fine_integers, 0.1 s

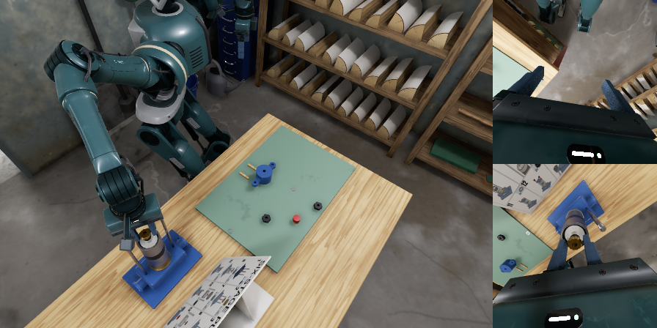R 165 -697 242, 0 0 -100, -84 -55 0, 31. L 271 98 273, 0 0 -100, 0 100 0, 110. Base. Camera 443 -971 937, -8 60 -79, 99 16 2
16464,-69672,24175,-27622,14935,0,3117,27139,9751,27269,2,-31405,5,11000,0,0,0

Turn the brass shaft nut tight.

16465,-69672,24175,-30482,7543,6,3117,27130,9761,27268,0,-31407,0,11000,10,9,2
